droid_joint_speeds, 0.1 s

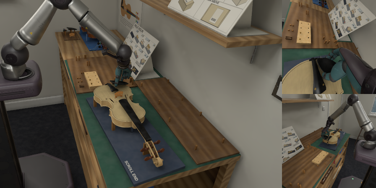R joints 17 41 -4 89 41 57 -96, 543 -74 124, -21 -1 -98, 58 80 -13, 49, tips 15 14 125, 24 81 125, 6 75 125, -10 42 56, -22 42 51. Torso joints 708. Base. Camera 150 -1195 775, 37 77 -52, 92 -39 8

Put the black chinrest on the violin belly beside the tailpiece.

[0.00, 0.00, 0.00, 0.00, 0.00, 0.00, 0.00, 0.64, 0.005, 0.017, -0.005, 0.001, -0.010, -0.006, 0.000, 0.000, 0.000, 0.000, 0.000, 0.000, 0.000, 0.000, 0.000, 0.000, 0.000, 0.000, 0.00]
